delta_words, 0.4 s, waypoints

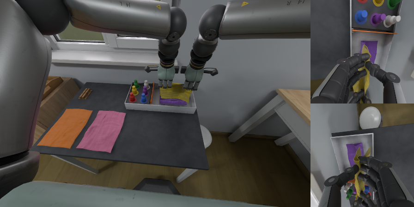R 172 364 443, 2 97 23, -9 23 -97, 0, tips 0 -16 142, 23 1 142, 0 0 146, -23 -8 142. L 52 366 456, 2 97 23, 9 -23 97, 0, tips 0 16 142, 23 7 142, 0 0 146, -23 8 142. Base. Head 5 48. Camera 568, 0 75 67, 100 0 0

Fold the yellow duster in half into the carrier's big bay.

R down 2 away 6 tipaway 1t500512495i500500500m500490495r500498499 L up 2 away 6 tipaway 1t500488495i500500500m500510496r500502499 B500501500 E499500
